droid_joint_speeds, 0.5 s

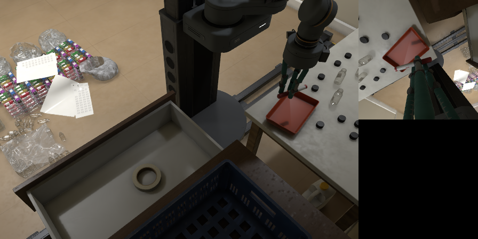R joints -50 79 17 134 -10 33 -47, 390 -11 783, 0 -1 -100, 20 -98 1, 23. Torso joints 626. Camera 724 -718 1551, -49 37 -79, 63 77 -3

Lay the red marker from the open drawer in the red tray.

[-0.14, -0.10, 0.25, -0.03, 0.04, -0.25, 0.31, 1.00, 0.001]
